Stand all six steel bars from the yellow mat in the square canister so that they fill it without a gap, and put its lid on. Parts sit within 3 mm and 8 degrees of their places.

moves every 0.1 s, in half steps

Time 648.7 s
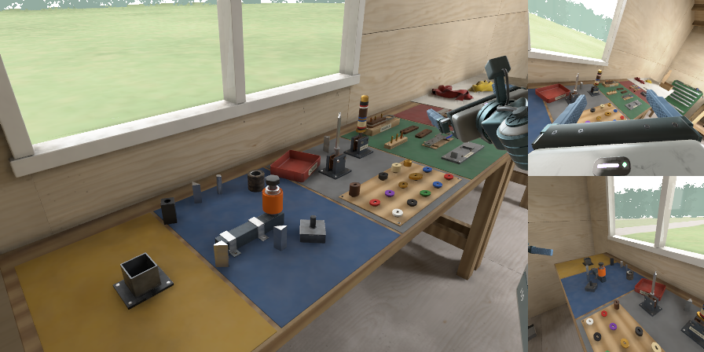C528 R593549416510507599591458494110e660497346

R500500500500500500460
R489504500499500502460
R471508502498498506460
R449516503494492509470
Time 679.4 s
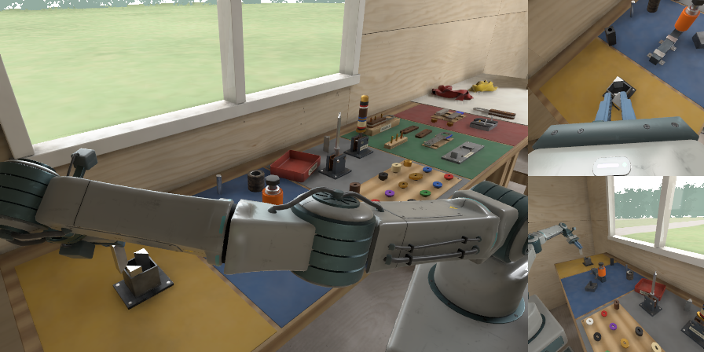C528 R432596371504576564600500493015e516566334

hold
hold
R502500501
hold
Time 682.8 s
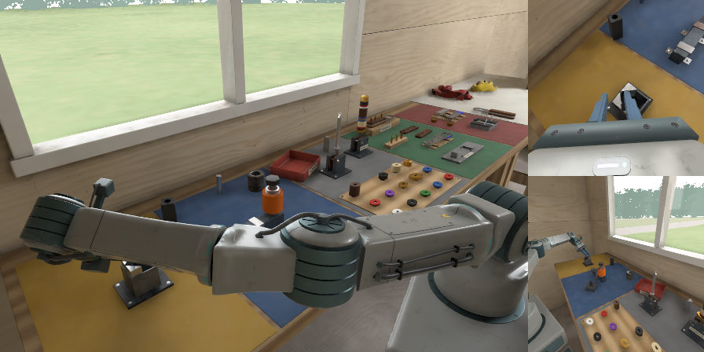C528 R428614385502577564600503493028e514574335

R534458539
R551460561
R563464579
R568470589e525454480
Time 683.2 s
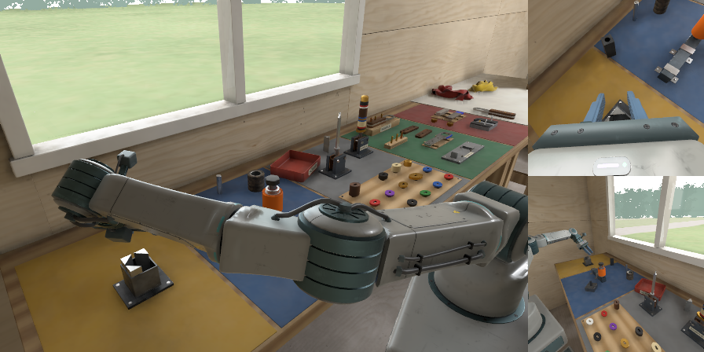C528 R437606397502577564600503493040e519567329

R567472591501500498500
R567474591
R567474591
R564474592498496499500
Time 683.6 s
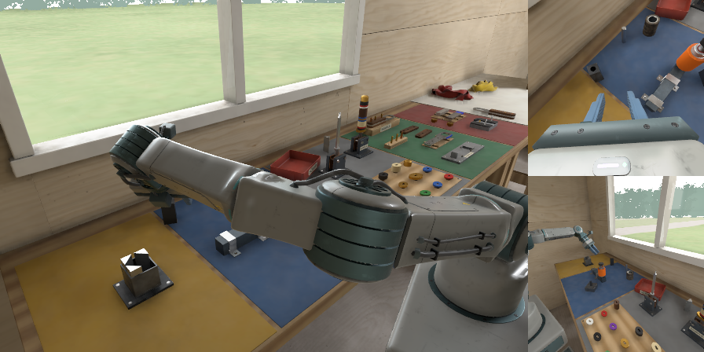C528 R451601416502577564600503494040e522558329

R562476592494494500500
R562478592491490501500
R562478594489488500500
R562480594487488499500e514426562
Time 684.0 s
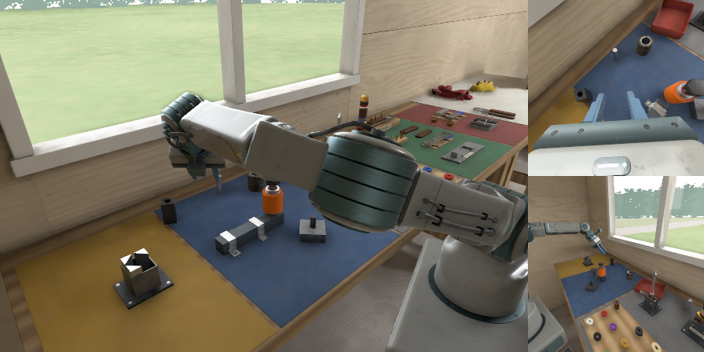C528 R464596435498580559600502500040e524546336

R560480593487488499500e517426571
R560482593487486499500
R560482593487486499500
R560486593488486497500
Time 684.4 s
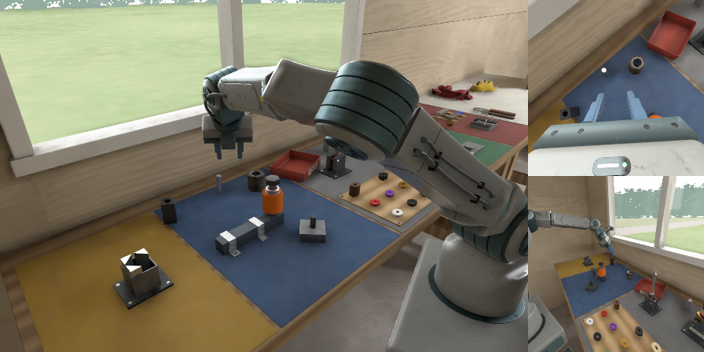C528 R476592455493586551600502510040e528531352

R560488593490486498500
R562490592490486498500
R564492592488486497500
R565498591488486497500
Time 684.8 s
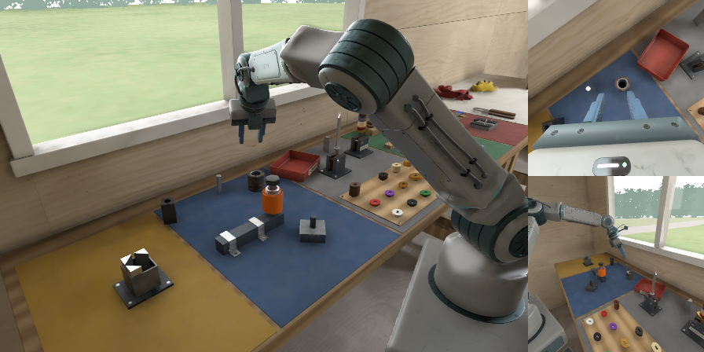C528 R489590474490590543598501520040e532523371

R565502591488486497500
R568506588488486497500
R570508588488488497500
R571514586490488498500
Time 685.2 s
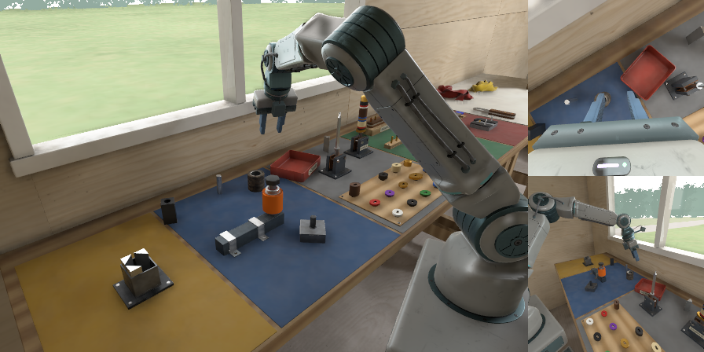C528 R503591493489593534596501529040e536521391

R572518585491486496500
R572520583489486496500
R574522583489486496500
R575526582491486496500
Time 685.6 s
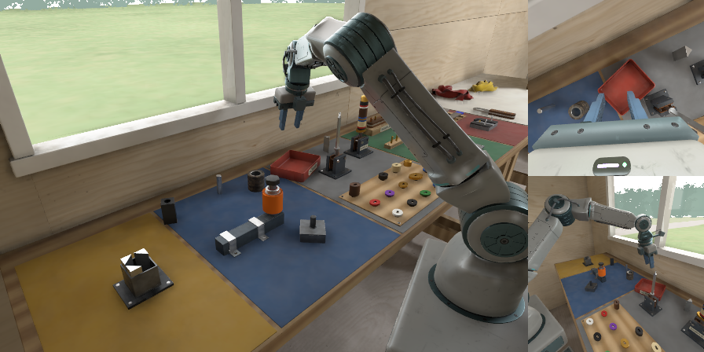C528 R518595511489596525592501538040e540525411

R576528580491486496500
R577532578491488494500
R579534577491488494500
R578536574491488494500
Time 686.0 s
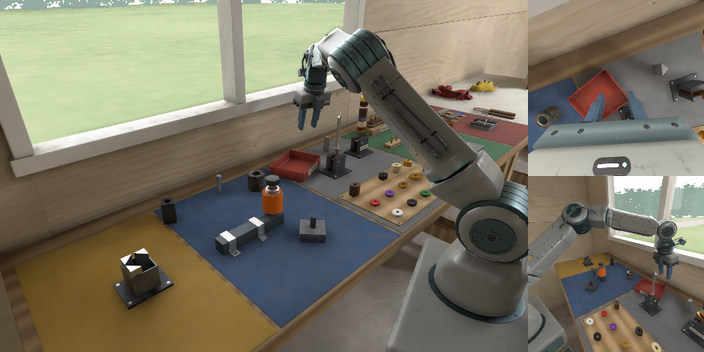C528 R534602528490598518588500547040e546533430

R578536574491488494500
R575540571493490495500
R569540564496494499500
R552532549
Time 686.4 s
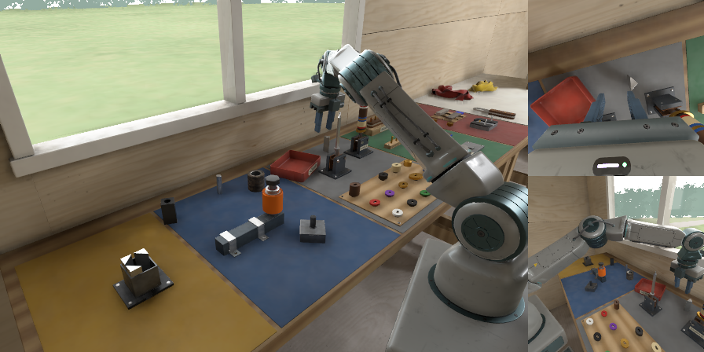C528 R550610542492599512585500553040e556546448

R531522530500498500500
R514512514
R506504507
hold
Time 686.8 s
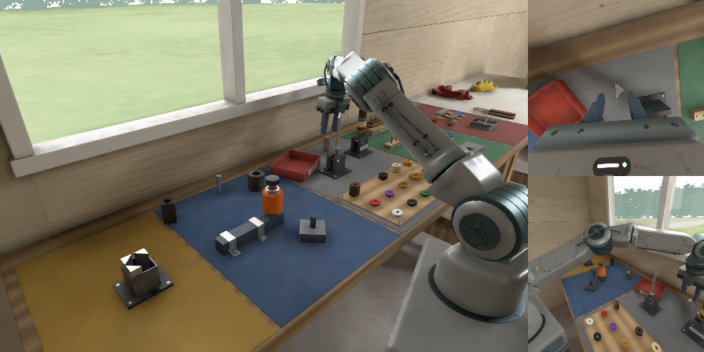C528 R555613547492599511584500554040e560550452

hold
hold
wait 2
R502512505
R505524509
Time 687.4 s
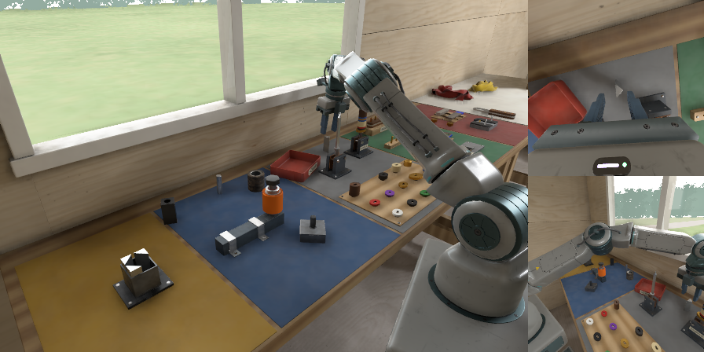C528 R555614547492599512584500554040e560550452

R506532511
R503528510500498500500
R500522506
R499516504
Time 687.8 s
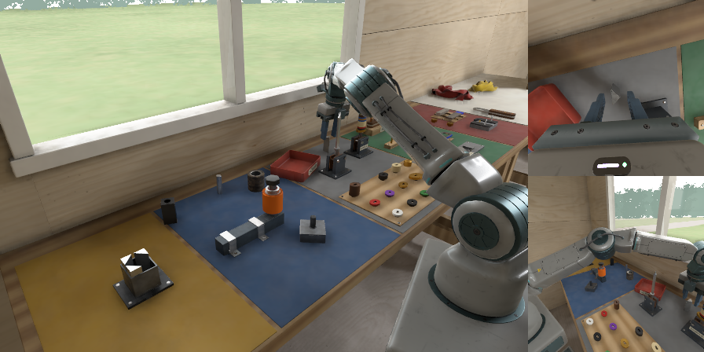C528 R555620549492599511584500554040e561554455

hold
hold
hold
R500500500500500500460
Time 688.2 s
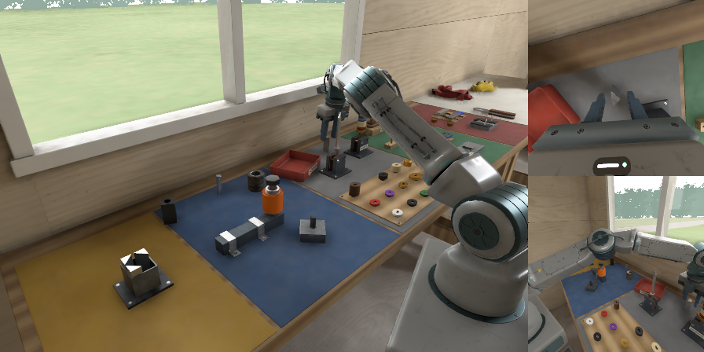C528 R555621549492599512584500554040e560554455

hold
hold
hold
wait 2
R498488499
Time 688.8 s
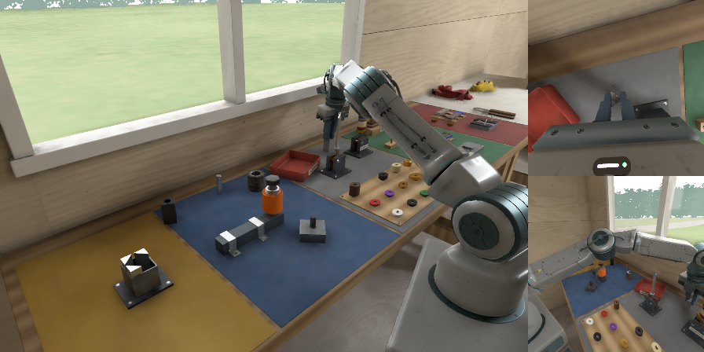C528 R555621549492599511584500554015e561554455

R497474497
R491458484
R483450467
R469440449
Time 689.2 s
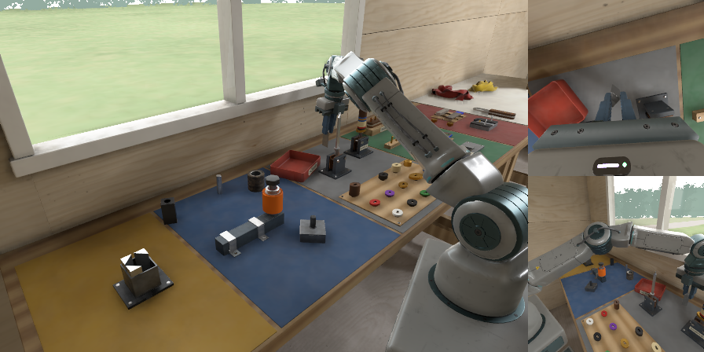C528 R553612545492599512584500554015e559549451

R457434435
R446432429
R441436427
R435444427
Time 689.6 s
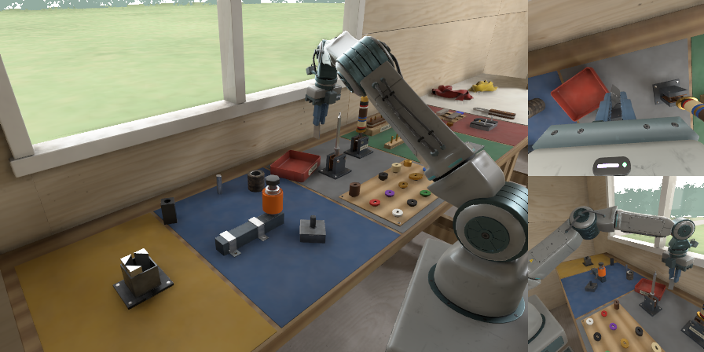C528 R541599530492599512584500554015e551536437

R431450425e474452429
R426458425e478458431
R426464425
R425472425
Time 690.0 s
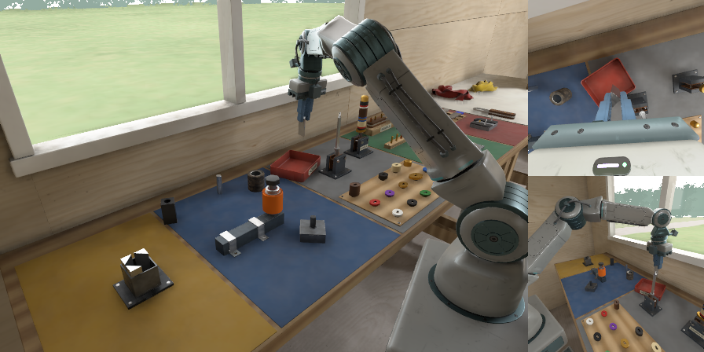C528 R526591514492599512584500554015e546527423

R423478422
R425486418
R426490417
R426494415
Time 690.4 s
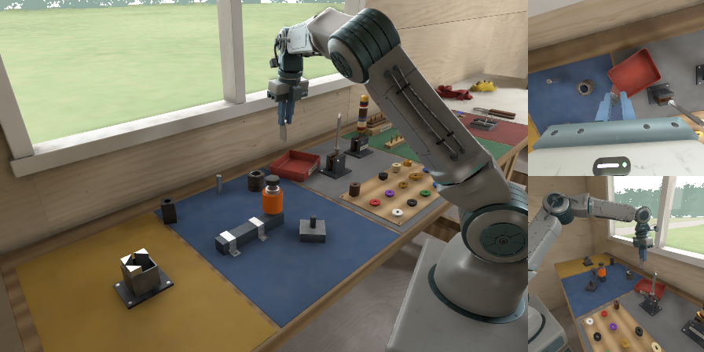C528 R510588497492599512584500554015e541522408

R428496415500502500500
R430500412500508500500
R432502411498514499500
R435504409498518499500
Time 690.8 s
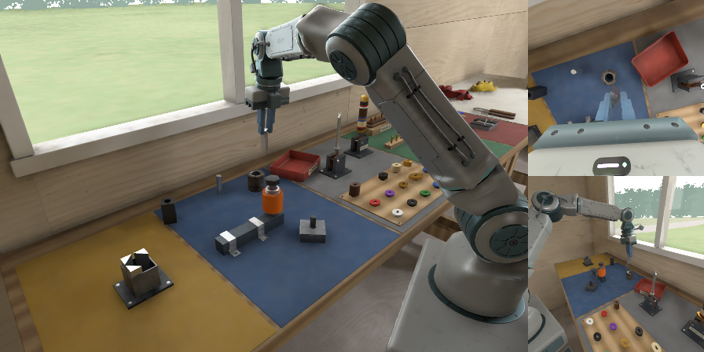C528 R496588479493599512588500548015e538520394

R437506410498520499500
R438506408500520500500
R440506407500522500500
R443508406500522500500
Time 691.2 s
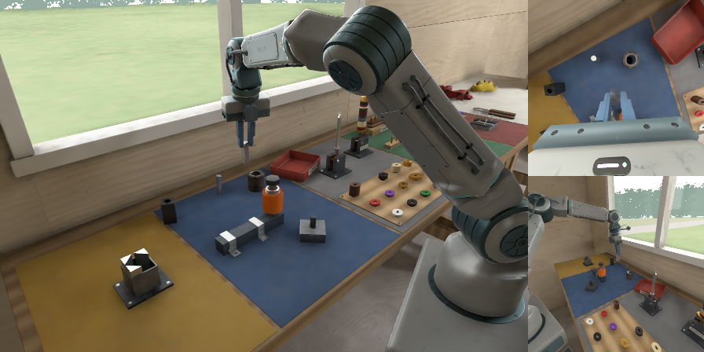C528 R483590459495599513594500534015e535520381

R443508406500522500500
R443508404500522500500
R444508402498522499500
R446508403498520499500
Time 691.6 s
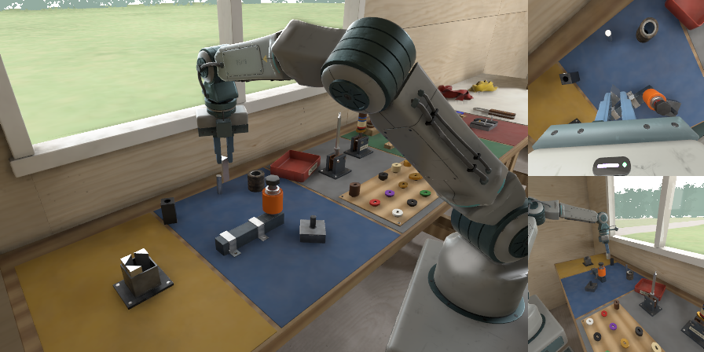C528 R472591439498599513598500519015e532523368

R448508404500520500500
R449510402500522500500
R449508400500522500500
R451508403500522500500
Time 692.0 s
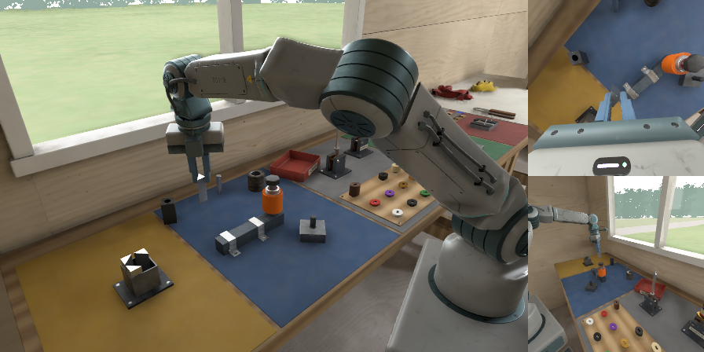C528 R461593418500599514600500503015e530528356

R451508401500520500500
R452510399500514500500
R452510399500510500500
R454508400
